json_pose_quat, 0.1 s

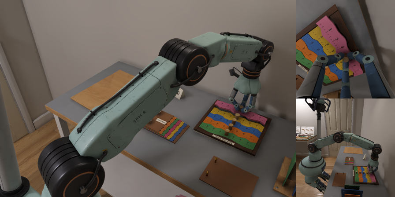R 612 -194 46, -1 1 -100, 52 -86 -2, 8, tips 0 -12 146, 11 6 145, -10 6 146. Base. Camera -214 -358 665, 64 48 -60, 59 -81 -2
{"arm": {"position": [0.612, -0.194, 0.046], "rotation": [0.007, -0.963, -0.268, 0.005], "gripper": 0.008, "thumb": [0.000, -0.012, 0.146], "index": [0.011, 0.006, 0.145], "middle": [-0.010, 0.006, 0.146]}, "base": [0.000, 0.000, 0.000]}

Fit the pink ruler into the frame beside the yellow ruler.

{"arm": {"position": [0.612, -0.195, 0.042], "rotation": [0.011, -0.964, -0.267, 0.003], "gripper": 0.000, "thumb": [0.001, 0.002, 0.139], "index": [-0.004, -0.002, 0.136], "middle": [0.008, -0.005, 0.134]}}
